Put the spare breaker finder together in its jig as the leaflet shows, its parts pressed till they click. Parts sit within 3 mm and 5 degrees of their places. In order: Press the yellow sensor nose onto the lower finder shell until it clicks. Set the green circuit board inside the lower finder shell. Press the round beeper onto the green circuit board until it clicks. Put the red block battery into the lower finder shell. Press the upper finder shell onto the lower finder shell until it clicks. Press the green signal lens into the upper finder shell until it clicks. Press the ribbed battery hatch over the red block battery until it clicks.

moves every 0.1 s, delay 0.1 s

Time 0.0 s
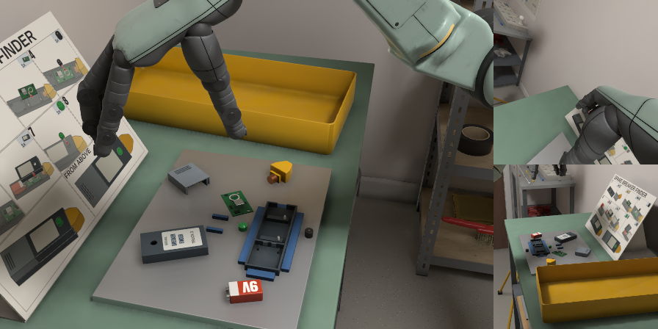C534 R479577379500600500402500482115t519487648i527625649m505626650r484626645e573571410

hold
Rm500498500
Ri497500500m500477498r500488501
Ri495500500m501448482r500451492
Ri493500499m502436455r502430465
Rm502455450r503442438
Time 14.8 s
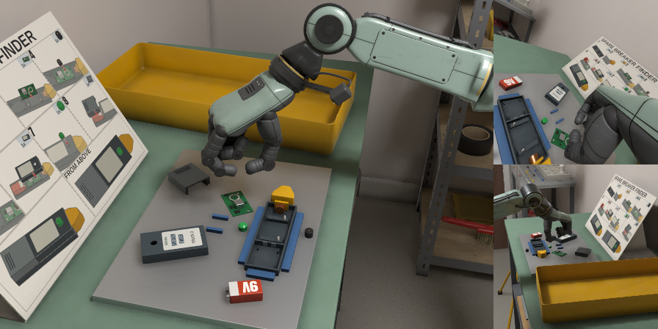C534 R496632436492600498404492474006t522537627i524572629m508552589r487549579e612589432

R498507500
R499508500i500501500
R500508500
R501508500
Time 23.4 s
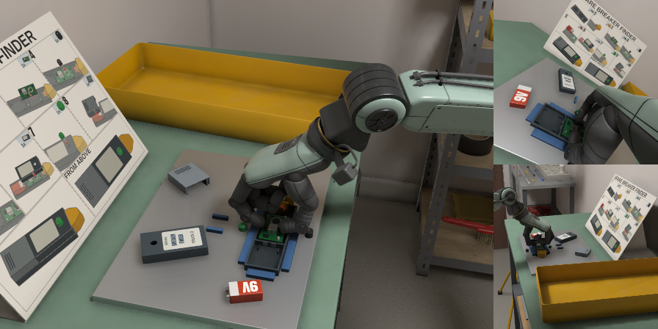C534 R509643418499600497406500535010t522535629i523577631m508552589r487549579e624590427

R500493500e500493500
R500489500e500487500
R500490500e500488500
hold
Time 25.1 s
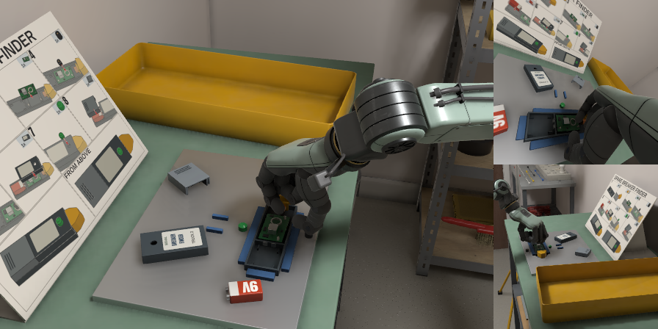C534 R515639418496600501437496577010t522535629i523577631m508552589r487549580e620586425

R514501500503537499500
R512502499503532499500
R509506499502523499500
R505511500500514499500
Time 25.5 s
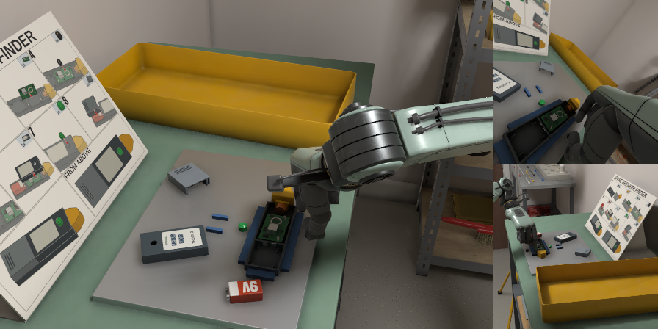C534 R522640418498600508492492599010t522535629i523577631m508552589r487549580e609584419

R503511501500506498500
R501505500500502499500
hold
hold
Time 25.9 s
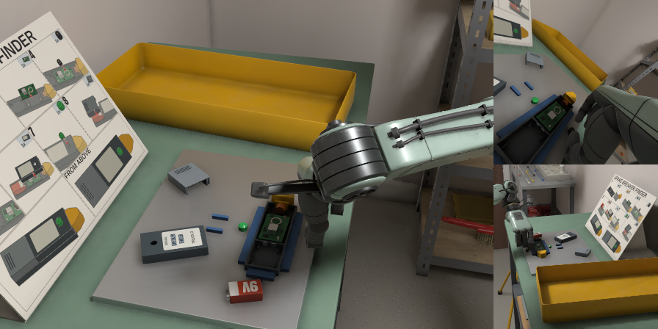C534 R524643418500600509506491599010t522535629i523577631m508552589r487549580e605583417

R500501500
R500506500
R500511500
R500508500
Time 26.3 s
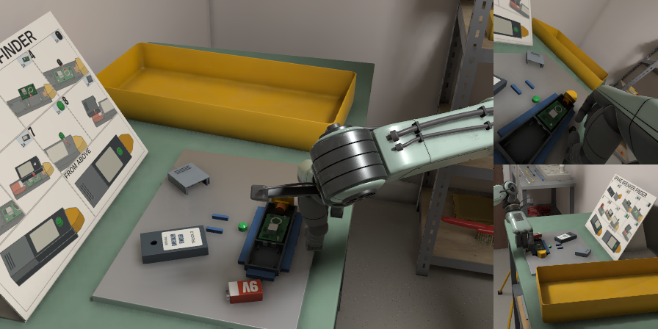C534 R524645418500600509506491599010t522535629i523577631m508552589r487549580e605583417

hold
hold
Rt500501500i500497500
R500500500t500504500i501494500
hold
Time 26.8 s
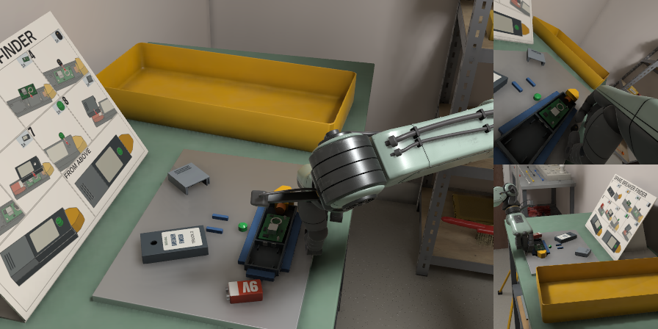C534 R524646418500600509505491599009t522536629i523576631m508552589r487549580e604583417

Rt500504500i501494500
Ri501494500
Ri501494500
Rt500498499i500499499
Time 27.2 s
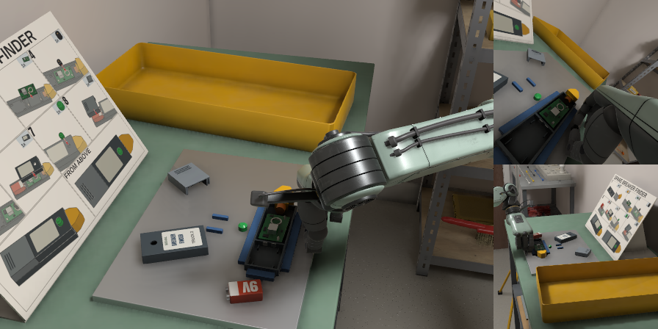C534 R524647418500600509505491599001t522540629i525568632m508552589r487549580e604583417

Rt500502498i500497497m500500499r500500499
Rt501505497i501495496m500500496r500500496
Rt501507497i501494497
Rm500500496r500500496
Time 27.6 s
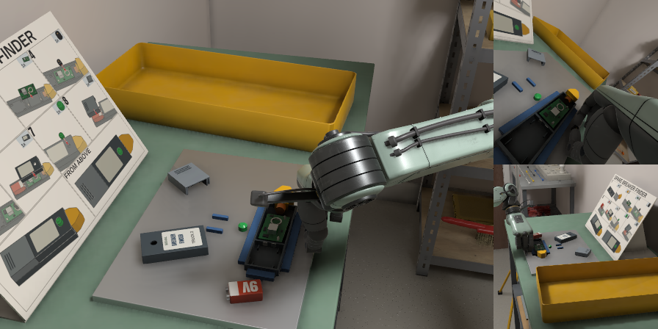C534 R523647418500600509505491599001t522540628i525567630m508552587r487549577e604583417

Rt501508498i501494498m500500496r500500497
Rm500500496r500500497
Rt501508497i501493497m500500496r500501497
Rm500500496r500501497
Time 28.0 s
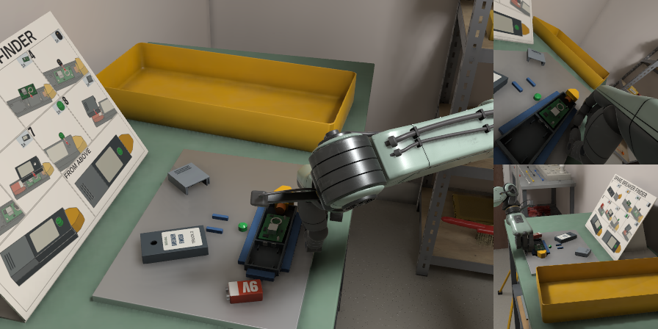C534 R524647418500600509505491599000t522541628i525567631m508552582r487549573e604583417

R500498500
R500491500m500501497r500501497
R500485500500498500500
R497484502500491500500
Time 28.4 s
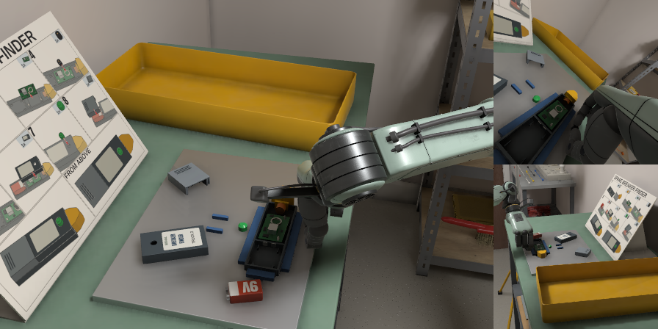C534 R523644418499600509505491599000t522541628i525567631m508553577r486550569e605583417

R493487503500482500500m500501499r500501498
R488491505500472500500
R485494507500466500500
R483496508500462500500
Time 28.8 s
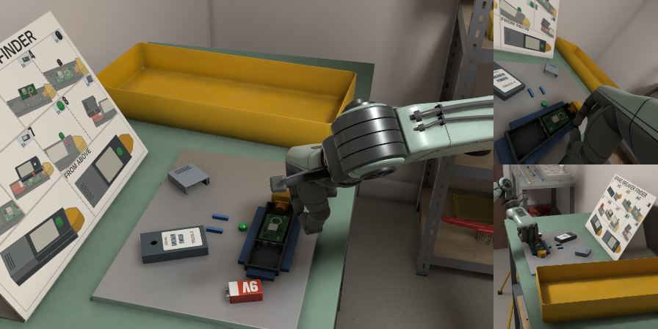C534 R520639419498600508480492598001t522541628i525567631m508554576r486551567e611584420

R483498508500461501500
R485500507500464501500
R487502505500470501500
R491507503500480502500
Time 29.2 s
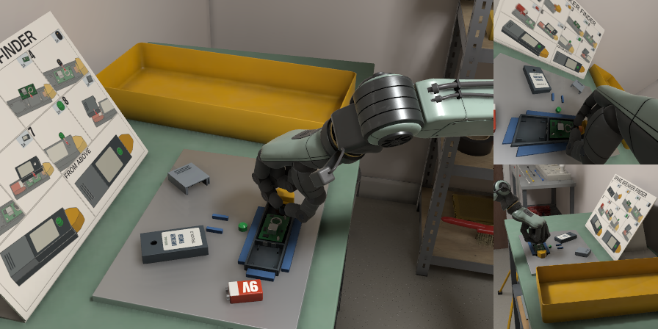C534 R512638423495600506427492568001t522541628i525567631m508554576r486551567e622586426

R495512502500490502500
R498510501500496501500
hold
hold
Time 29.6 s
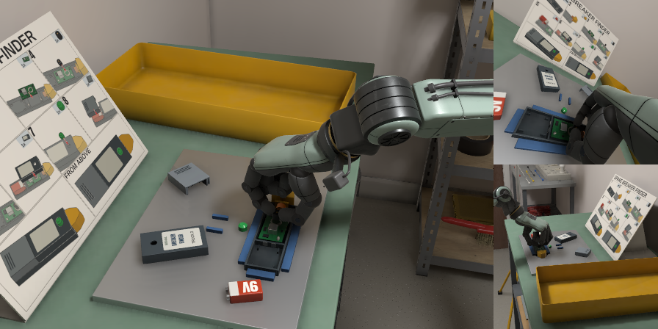C534 R510642423493600505418491556001t522541628i525567631m508554576r486551567e626586427

hold
R500502500
R500505500
R500505500
R500503500
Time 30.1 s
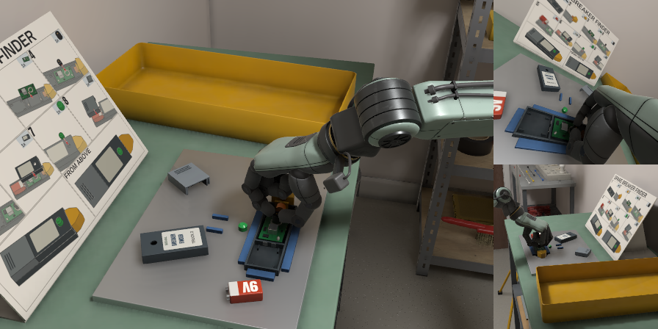C534 R510643423492600505418491556001t522541628i525567631m508554576r486551567e626587427

R500502500
hold
hold
R500501500t501505498i501494497
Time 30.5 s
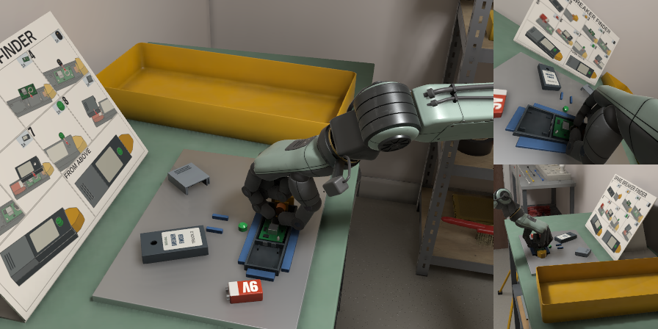C534 R510644423492600505418491556001t522541628i525567631m508554576r486551567e626586427

Rt500502499i500498499
Rt500499500i500501500
hold
Rt500499500i500501500
Rt500499500i500501500
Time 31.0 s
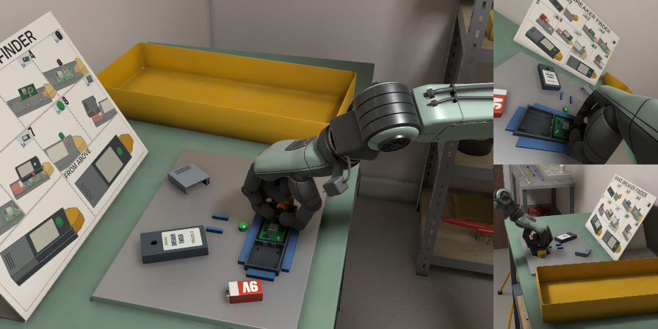C534 R510644423492600505418491556003t522539628i524568631m508554576r486551567e626586427

Rt500497500i499503500
Rt501493501i499509500m500499504r500499504
Ri499509499m500500507r500498506
Rt500497500m500500507r500499506
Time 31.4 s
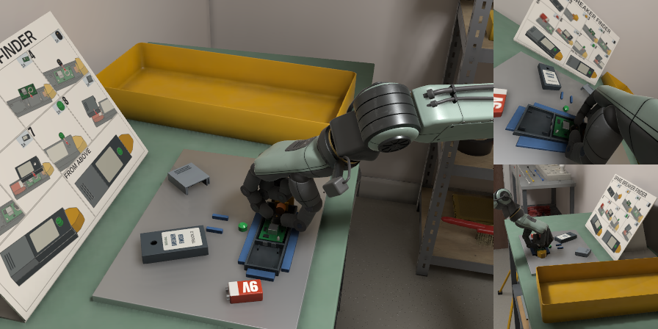C534 R510644423492600505418491556008t522536629i524572631m508554577r486551568e626587427

R500499500t500501500i500502500m500500507r500499507
R500495500m499499506r500499506
R500491500t500502500m499499505r500499505
R500493500
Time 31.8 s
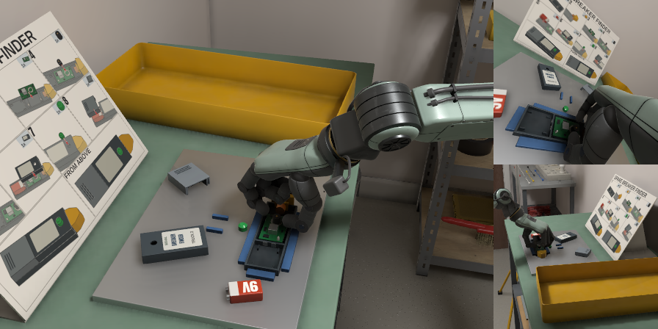C534 R510643423492600505418491556013t522534629i523578630m508553587r487549577e626587428

Rm500500501
Ri500499500
R500500500i500498500
Rt500504500i500495500
Ri501495500
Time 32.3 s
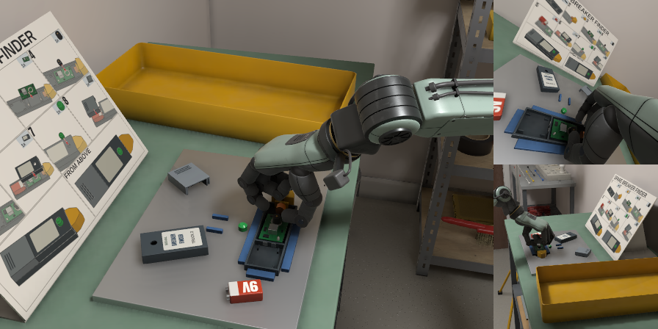C534 R510641423492600505418491556010t522535629i524577631m508552589r487548579e626587428

Ri501495500
Rt500502500i501495500
Ri500495500
Rt500502500i500495500
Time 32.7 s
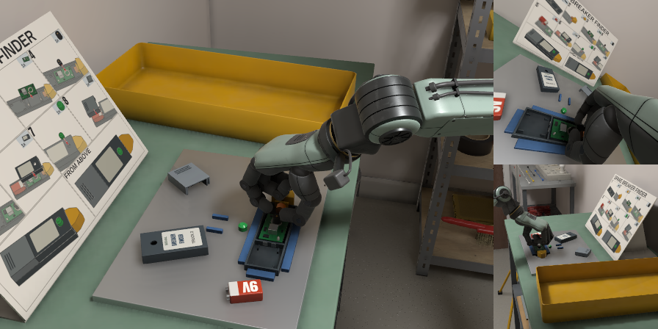C534 R510641423492600505418491556003t523540629i525571631m508553589r487548579e626587428

Rt499503500i500495500
Rt500504500i501495500
Rt500505500i501495500
Rt500505500
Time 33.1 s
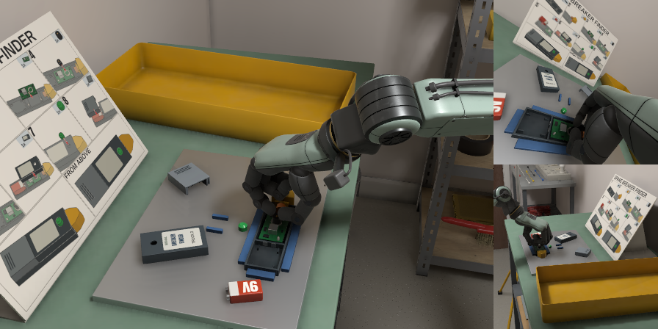C534 R510641423492600505418491556000t522543629i525565631m508553589r487548579e626587428

Rt500505500
R500501500t500505499
R500504500t500502498i500498498
R501507501t500502498i500497498m500500497r500500498
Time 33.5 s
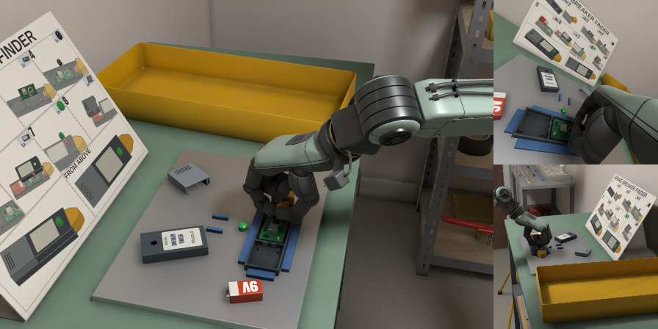C534 R510642423492600505418491556000t522548629i525563631m508553589r487548579e626587428

R501509501500500499500t501506496i501493496m500500496r500500497
R502510501t502512494i502489494m500500496r500500496
R502510501t503514493i503487492m500500496r500500496
Rm500500496r500500497
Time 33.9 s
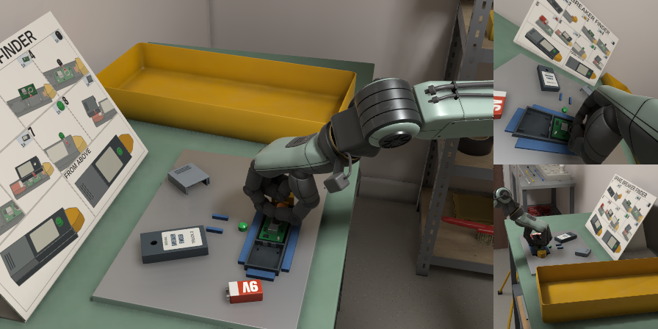C534 R510642423492600505418491556000t522548627i526562629m508553585r487549576e626586427

Rm500500496r500500497
Rt502513494i502488494m500500496r500501497
hold
R501504500t502506497i501495497m500500501r500500501
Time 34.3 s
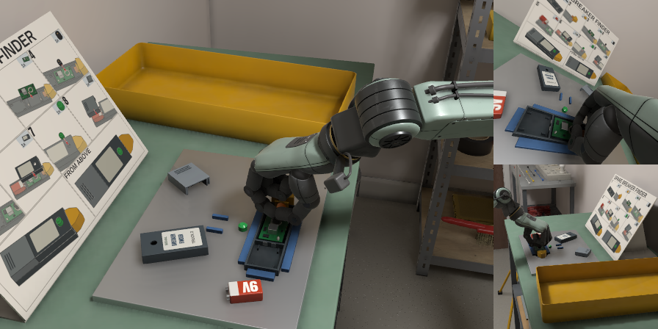C534 R510643423492600504418491556000t522548627i526561629m508553580r487549572e626586428

R500499500500500500500t500493500i498509501m500500507r500499505
R500495500t500484502i497519502m500500507r500499507
R500491500t500484503i497518502m500501505r500500506
R501493500t500489502m500500503r500500504
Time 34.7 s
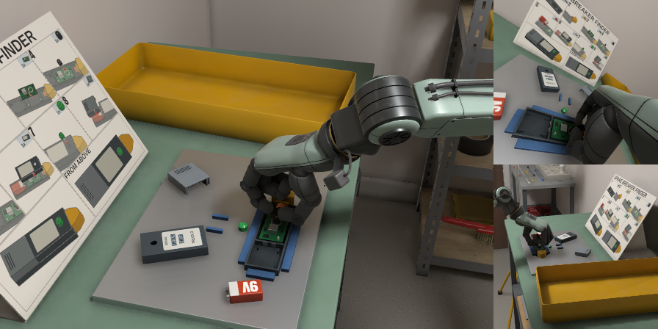C534 R510641423492600504418491556006t522538628i524574630m508553586r487548577e626587428

Rt500496500m500500503
hold
R499500500
Rm500500501
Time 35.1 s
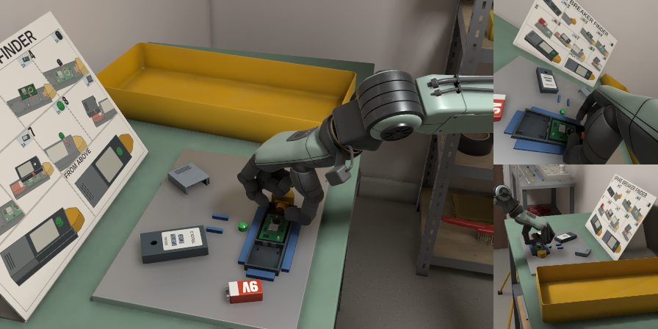C534 R510640423492600504418491556016t522532629i523581631m508553589r487548580e626587428

hold
R499499497500502500500
R497497491500506500500
R494498481500513500500
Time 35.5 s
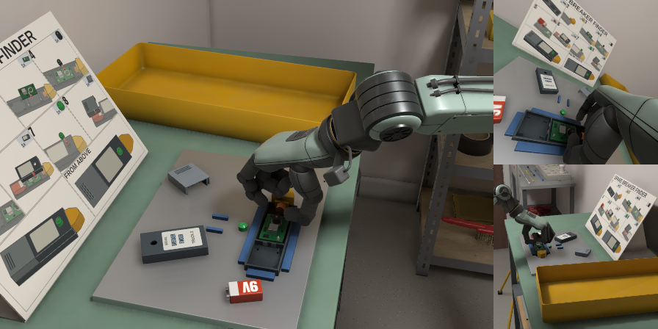C534 R510639422492600505419491558016t522531629i523581631m508553590r487548580e626586427

R490500470500522500500
R488501463500527499500
R488500462500527499500
R489500464500526499500
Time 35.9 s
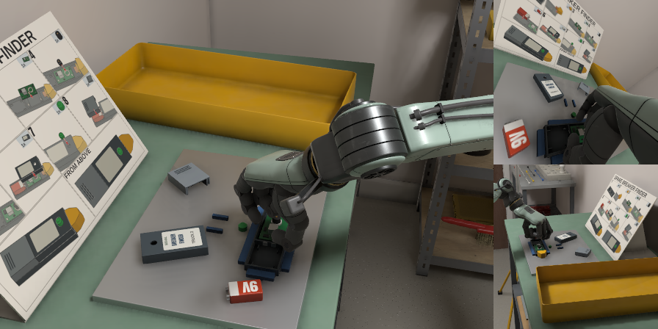C534 R506639409494600507443491582016t522531629i523581631m508553590r487548580e612585421

R490501466500525499500
R491500470500522499500
R491500473499520499500
R492502476499518499500
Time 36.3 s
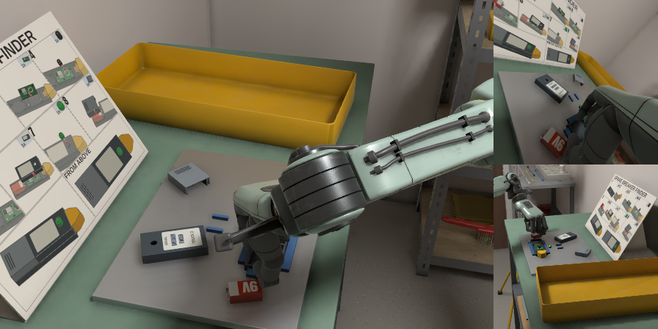C534 R502640395497600509475491596016t522531629i523581631m508553590r487548580e591576406

R494505481500514499500
R496507487500510500500
R498504493
R500501498499501500500
